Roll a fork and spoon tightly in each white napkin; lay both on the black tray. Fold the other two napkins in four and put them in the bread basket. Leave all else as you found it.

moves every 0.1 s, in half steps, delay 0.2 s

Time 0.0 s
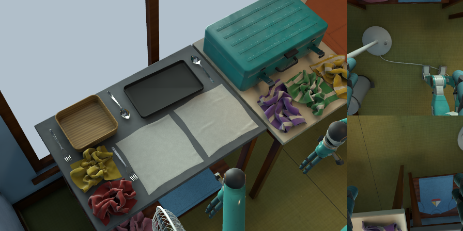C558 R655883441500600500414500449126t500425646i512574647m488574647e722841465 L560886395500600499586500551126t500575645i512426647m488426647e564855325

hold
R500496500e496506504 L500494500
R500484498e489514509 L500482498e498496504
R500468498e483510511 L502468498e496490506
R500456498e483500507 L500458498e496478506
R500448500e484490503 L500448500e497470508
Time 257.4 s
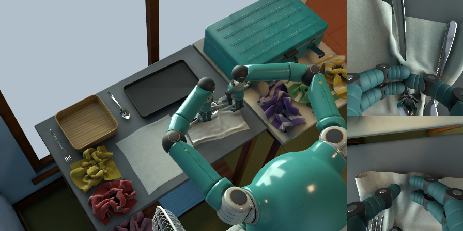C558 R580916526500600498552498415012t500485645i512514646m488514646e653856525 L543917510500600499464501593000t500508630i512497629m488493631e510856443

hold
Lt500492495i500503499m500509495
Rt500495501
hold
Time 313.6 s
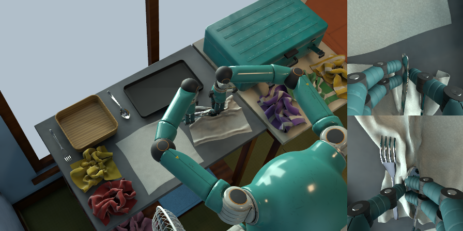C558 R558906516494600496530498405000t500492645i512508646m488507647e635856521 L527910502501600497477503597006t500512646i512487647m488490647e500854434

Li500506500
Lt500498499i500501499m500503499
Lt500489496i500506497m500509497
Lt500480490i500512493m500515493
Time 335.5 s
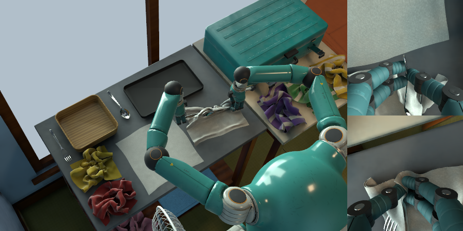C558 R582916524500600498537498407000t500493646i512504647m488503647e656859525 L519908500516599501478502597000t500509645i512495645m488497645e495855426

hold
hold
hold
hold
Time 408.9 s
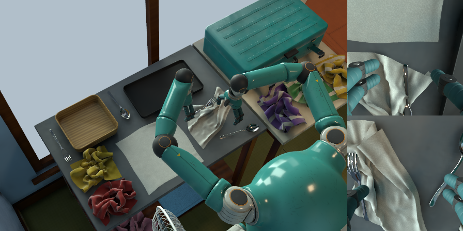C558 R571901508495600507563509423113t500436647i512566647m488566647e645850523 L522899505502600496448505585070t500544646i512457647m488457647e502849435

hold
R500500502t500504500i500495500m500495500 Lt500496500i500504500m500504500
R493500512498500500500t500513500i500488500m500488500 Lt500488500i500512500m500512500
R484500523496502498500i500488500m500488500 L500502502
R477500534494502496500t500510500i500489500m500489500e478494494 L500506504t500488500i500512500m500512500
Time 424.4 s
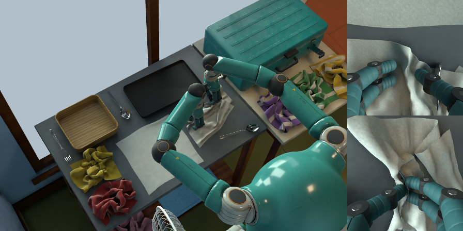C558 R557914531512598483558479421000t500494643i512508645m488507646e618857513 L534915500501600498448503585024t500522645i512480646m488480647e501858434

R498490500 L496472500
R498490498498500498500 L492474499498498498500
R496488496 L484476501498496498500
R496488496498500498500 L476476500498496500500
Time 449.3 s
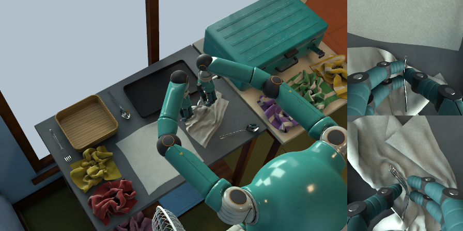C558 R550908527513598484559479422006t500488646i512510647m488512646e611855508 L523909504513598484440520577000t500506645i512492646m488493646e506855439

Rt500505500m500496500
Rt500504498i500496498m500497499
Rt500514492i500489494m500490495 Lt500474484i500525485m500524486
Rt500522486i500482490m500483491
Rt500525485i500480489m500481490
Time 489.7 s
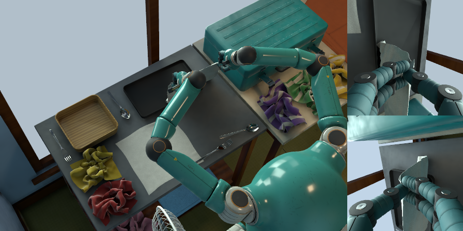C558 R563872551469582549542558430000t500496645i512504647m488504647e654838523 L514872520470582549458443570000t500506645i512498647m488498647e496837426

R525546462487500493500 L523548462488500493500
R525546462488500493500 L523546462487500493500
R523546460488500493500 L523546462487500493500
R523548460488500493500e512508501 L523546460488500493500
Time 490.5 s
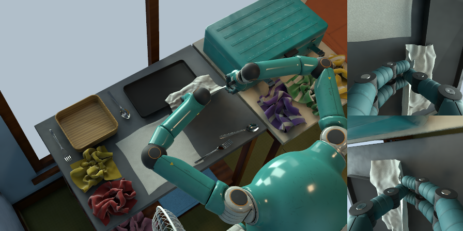C558 R574892534478591535547541422000t500496645i512504647m488504647e660843525 L524892502479591535453459578000t500506645i512498647m488498647e492843421

R525544460488500493500 L525546460488500493500
R525542460488500493500 L525544460488500493500
R525542458488500493500 L525542458488500493500
R527542456488500493500 L525542456488500493500
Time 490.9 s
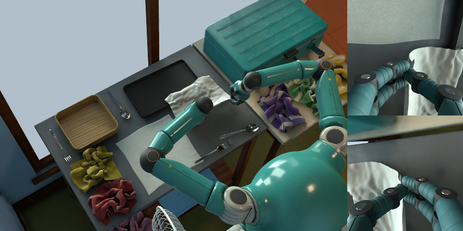C558 R579902525483595527549532419000t500496645i512504647m488504647e662848525 L529902493483595528451468581000t500506645i512498647m488498647e491848420

R527538456490500493500 L528538454488500493500
R527534456492500493500 L527534456490500495500
R525526462494500496500 L523526462
R518518471 L516518471
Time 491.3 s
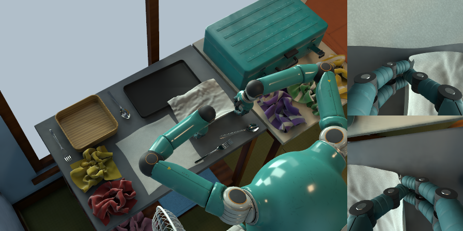C558 R585911515487597520550524417000t500496645i512504647m488504647e663852525 L535911484488597520450477583000t500506645i512498647m488498647e490852418

R509508485 L509508485
hold
hold
hold
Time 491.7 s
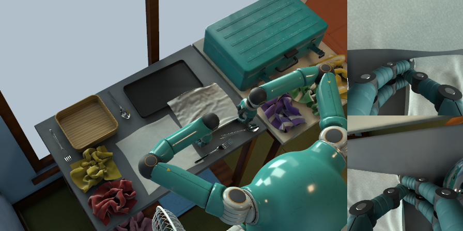C558 R589915509489598518551521416000t500496645i512504647m488504647e664854525 L539915477489598518450479584000t500506645i512498647m488498647e489854417

hold
hold
hold
hold
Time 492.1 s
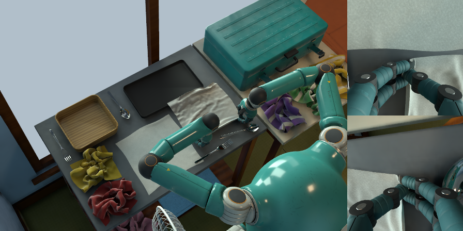C558 R589915509489598518551521416000t500496645i512504647m488504647e664854525 L539915477489598518450479584000t500506645i512498647m488498647e490854418

R502502498t500524485 L500500498
R502502496t500516490i500486492m500486492 L500502496t500482489i500513492m500513492
R504502496t500498497i500503497m500503497 L502502496t500500497i500496498m500496498
R504502496t500484500i500516499m500516499 L502502496t500515500i500482500m500483500
R502502498t500481501i500519500m500519500 Lt500518500i500480500m500480500
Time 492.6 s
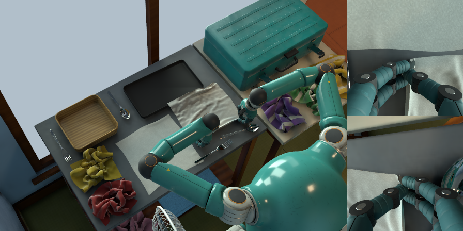C558 R589915508489598518551521416000t500495645i512504647m488504647e664854525 L539915477489598518450479584000t500506645i512498646m488497647e489854417

Rt500481502i500518501m500518501 L500502498t500519502i500481501m500481501
Rt500492501i500508501m500508501 Lt500508501i500491501m500491501
Li500497500m500497500
Rm500499500 Lt500499500i500501500
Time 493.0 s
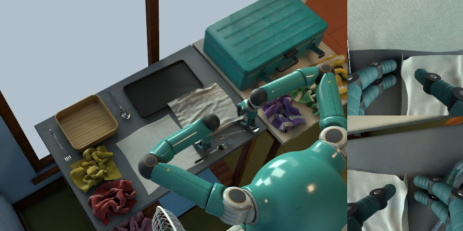C558 R590915508489598518551521416028t500477645i512522646m488522646e665854525 L540915476489598518450479584028t500523645i512478646m488478646e489854417

Rt500501500 Lm500501500
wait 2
R500478500 L500478500e498482500
R498456498500502500500e498470500 L500456500498500498500e498470500
R493446487494508498500 L492444505494500496500e500468498
R484450473488514493500 L481444513490498493500e500472498
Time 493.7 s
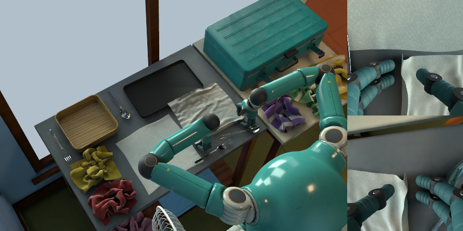C558 R590914508489598517551521416028t500477645i512523647m488522647e665854525 L540914476489598518450479584029t500524646i512478646m488478647e489853417

R472464452483518491500 L464452521487500491500e500478498
R461476439483520491500 L450456528485500489500e504480502
R461488439485522493500 L439460531483500489500
R466500447487520493500 L438468527483500491500
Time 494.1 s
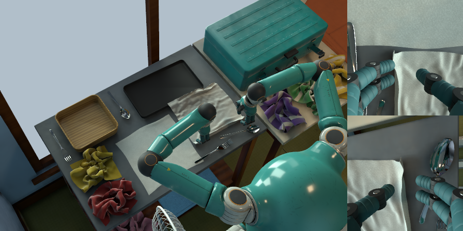C558 R586904502494599511543512411028t500477645i512523647m488522647e658848525 L536902479493599511449487585028t500524646i512478646m488478647e489847417

R475506464490516495500 L446478522487500493500
R482506479494512498500 L459484517492500495500
R491506487496506500500 L477492508496500498500
L494498504
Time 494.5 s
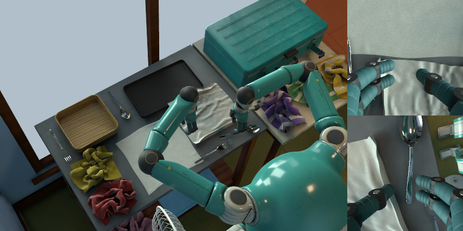C558 R579902491500600502531502405028t500477645i512523647m488522647e645849524 L523895484501600499448501585028t500524646i512478646m488478647e490845418

hold
hold
hold
Rt500493502i500507502m500507502
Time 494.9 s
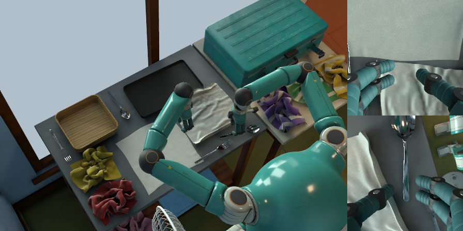C558 R578903489500600500528500404028t500477645i512523647m488522647e643849523 L520894486502600497448503585028t500524646i512478646m488478647e490844418

Rt500477505i500524504m500524504
Rt500461504i500536503m500537503
Rt500456498i500544498m500544498
Rt500469496i500532496m500533496
Rt500482495i500519496m500519496
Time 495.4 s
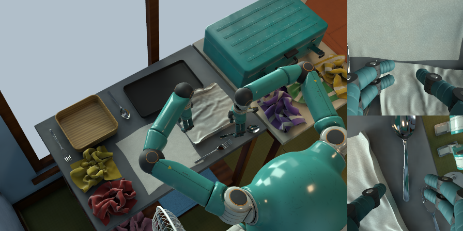C558 R578903489500600500528500404067t500457650i512542651m488541651e643849523 L520894486502600498448503585028t500524646i512478646m488478647e490844418

hold
Rt500497499
Rt500504500i500497500m500497500
Rt500512500i500488500m500488500
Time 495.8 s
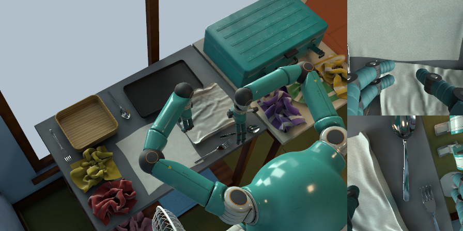C558 R578903489500600500528500404126t500426646i512573647m488573647e643849523 L520894486502600498448503585028t500524646i512478646m488478647e490844418

hold
Rt500510499i500490499m500490499
Rt500507499i500490499m500491499
Rt500506500i500489500m500490500
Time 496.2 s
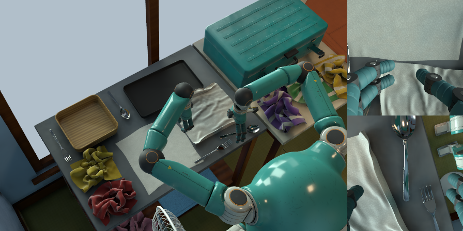C558 R578903489500600500528500404111t500435646i512564647m488564647e643849523 L520894486502600498448503585028t500524646i512478646m488478647e490844418

Rt500505500i500488500m500489500
Rt500506500i500488499m500488500
Rt500507500i500489495m500489497
Rt500508500i500488490m500488492
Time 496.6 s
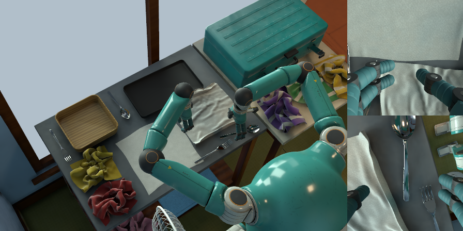C558 R578903489500600500528500404093t500443646i512552647m488553647e643849523 L520894486502600498448503585028t500524646i512478646m488478647e490844418

Rt500508500i500487485m500488486
Rt500509496i500489488m500489486
Rt500509493i500490493m500490491
Rt500509490i500490498m500490496
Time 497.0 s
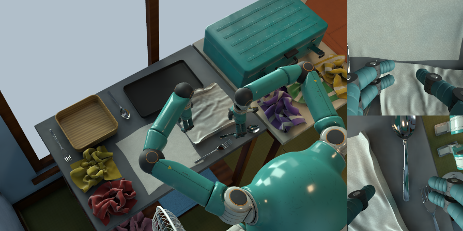C558 R578903489500600500528500404068t500451646i512536638m488537640e643849523 L520894486502600498448503585028t500524646i512478646m488478647e490844418

Rt500513487i500488499m500490499
Rt500511490i500495500
Rt500509494i500495500m500495500
Rt500506498m500495500
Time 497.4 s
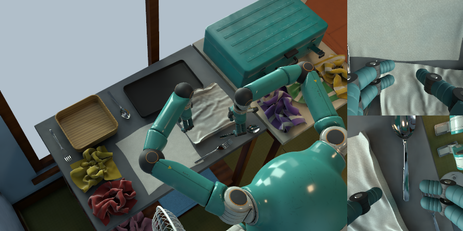C558 R578903489500600500528500404043t500464636i512523631m488525631e643849523 L520894486502600498448503585028t500524646i512478646m488478647e490844418

Rt500505500
Rt500506500
Rt500504499i500499499m500500499
Rt500508497i500495498m500496498
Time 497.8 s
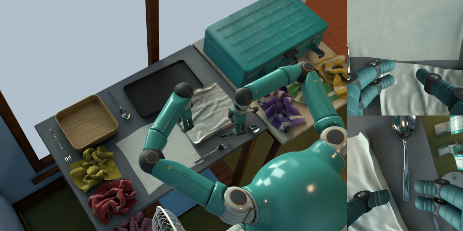C558 R578903489500600500528500404028t500474630i512519631m488519631e643849523 L520894486502600498448503585028t500524646i512478646m488478647e490844418

Rt500501500i500499500m500499500
Rt500505499i500496499m500496499
Rt500501501i500502501m500502501
Rt500501501
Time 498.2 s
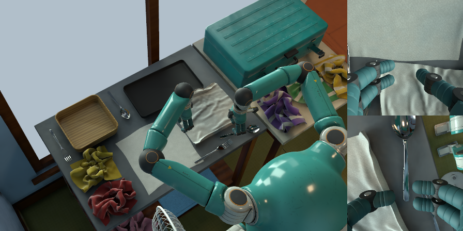C558 R578903489500600500528500404019t500480628i512516630m488516629e643849523 L520894486502600498448503585028t500524646i512478646m488478647e490844418

hold
hold
R502508500500502500500
R504516498
R506524498498504500500
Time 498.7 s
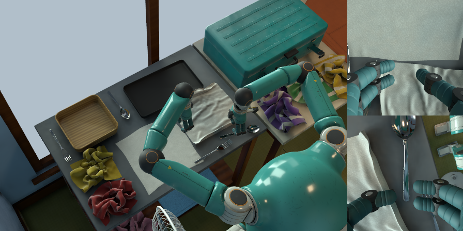C558 R578903489500600500528500404020t500481629i512518630m488518630e643849523 L520894486502600498448503585028t500524646i512478646m488478647e490844418

R506528498498504500500
R504530498498504500500
R502530498498504500500
R500532500
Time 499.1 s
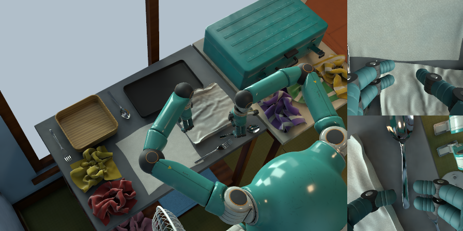C558 R579909489500600499525499403020t500481629i512518630m488518630e644852524 L520894486502600498448503585028t500524646i512478646m488478647e490844418

R500532500
R500524500
R500518500
hold
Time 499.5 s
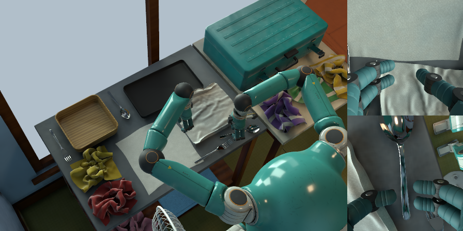C558 R579915489500600498524498403020t500481630i512518630m488518630e645856524 L520894486502600498448503585028t500524646i512478646m488478647e490844418

hold
R500500500
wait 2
R502504500
R504508502
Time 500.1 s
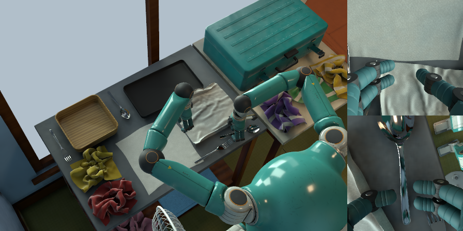C558 R579917489500600499524499403020t500481630i512518630m488518630e645858524 L520894486502600498448503585028t500524646i512478646m488478647e490844418

R506512502
R506512500
R504512500
R504510502
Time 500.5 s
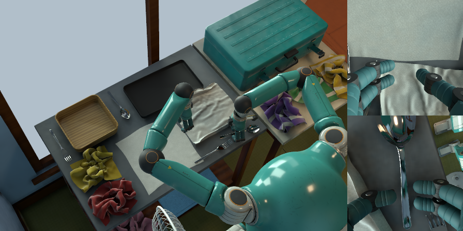C558 R580919489500600499524499403020t500481630i512518630m488518630e646858524 L520894486502600498448503585028t500524646i512478646m488478647e490844418

hold
hold
hold
R500500500
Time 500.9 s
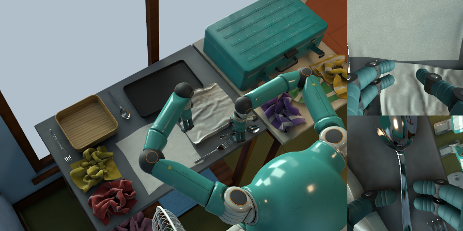C558 R581920490500600499524499403020t500481629i512518630m488518630e647859524 L520894486502600498448503585028t500524646i512478646m488478647e490844418

R500502500
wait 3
R500502500
hold
hold
Rt500505500i500495500m500495500
hold
Ri500495500
Rt500503500i500495500m500495500
Rt500502500i500495500m500495500
